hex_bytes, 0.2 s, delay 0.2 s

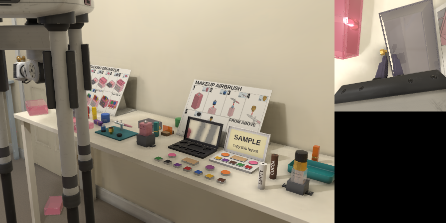R -646 534 2023, -25 94 21, 64 -1 77, 14. Base. Camera 1364, 0 27 96, 100 -1 0

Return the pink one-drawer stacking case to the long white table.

84B7FF626800800800E08800800800
